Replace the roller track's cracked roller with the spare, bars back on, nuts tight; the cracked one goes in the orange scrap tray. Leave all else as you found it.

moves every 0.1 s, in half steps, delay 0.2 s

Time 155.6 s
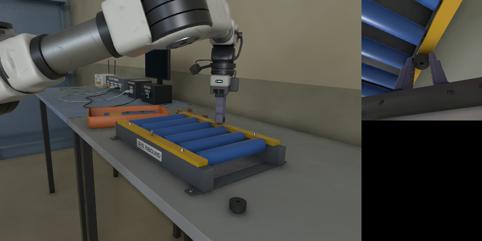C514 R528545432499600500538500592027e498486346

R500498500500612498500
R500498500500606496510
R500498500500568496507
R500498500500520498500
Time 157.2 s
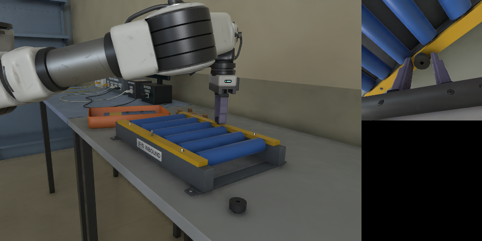C514 R528545432500600501477499597034e501496346

R500500500500388502500
R500500500500388500500e502510500
R500502500500388500500
R500500500498388500500e502510502
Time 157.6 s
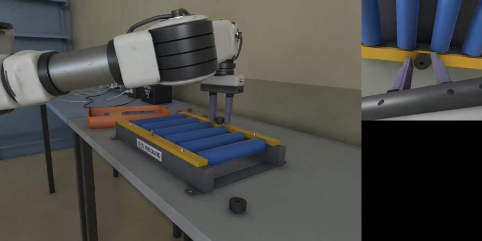C514 R528545431500600500413500550034e501499346

R498500500498386502500
R500500500498386502500e502506504
R500500502500388502500
R500500500500388500500
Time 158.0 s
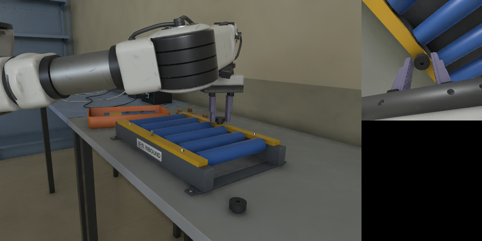C514 R528545431500600500405500470034e502502346

R500500500500388500500e502508502
R500500500500388500500
R500500500500388502500e502504504
R500502500500388502500e498488498
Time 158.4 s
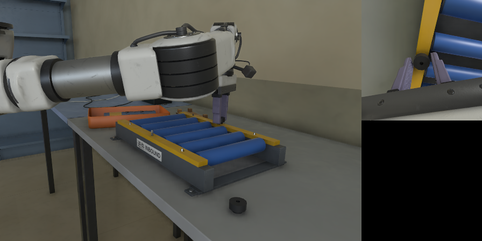C514 R528545431500600500457500410034e502504347

R500500500500388500500e496476496
R500498500500388500500
R500500500498388502500e502508504
R500502500498394502481
